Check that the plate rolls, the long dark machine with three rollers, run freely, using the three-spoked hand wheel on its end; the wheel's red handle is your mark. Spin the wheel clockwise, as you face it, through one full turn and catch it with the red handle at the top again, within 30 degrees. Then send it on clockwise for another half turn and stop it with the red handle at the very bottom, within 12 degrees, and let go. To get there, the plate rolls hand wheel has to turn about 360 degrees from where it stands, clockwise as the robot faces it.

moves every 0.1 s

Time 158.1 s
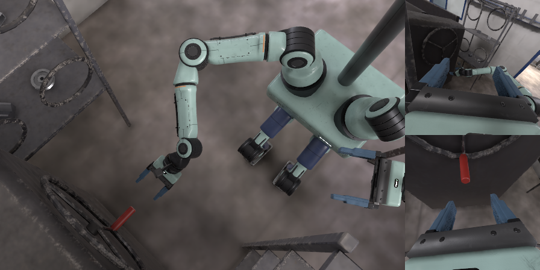C573 R455816300436561453429476566075e496759399 L578700292403512522520484597094e679680338

hold
R500500500
hold
hold
hold
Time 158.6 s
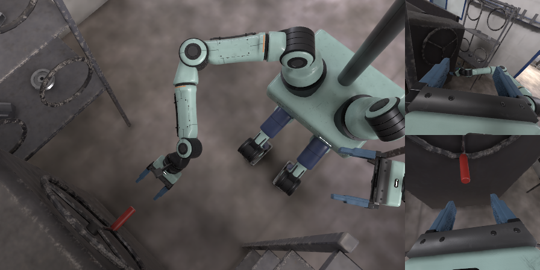C573 R455816300436561453429476566075e496759399 L578700292403512522520484597094e679680338

hold
hold
hold
hold
hold
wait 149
done
